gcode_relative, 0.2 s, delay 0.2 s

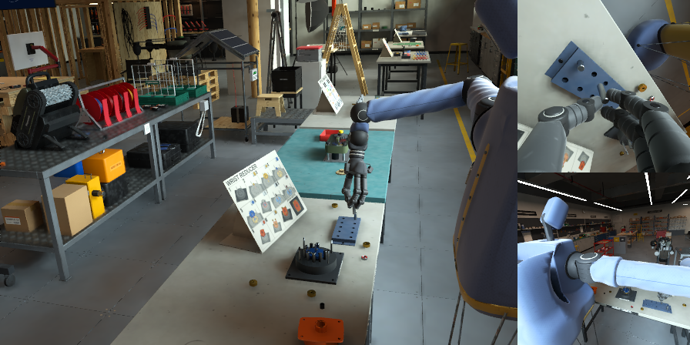R 509 -619 109, 2 41 -91, -67 68 29, 0, tips 0 -13 177, 15 13 179, -15 6 177. Base. Camera 282 1134 871, 31 -89 -33, -95 -31 -5

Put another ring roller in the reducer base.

G91 G1 X10.1 Y45.6 Z11.1 A-1.3 B-0.2 C-8.2 S0.2
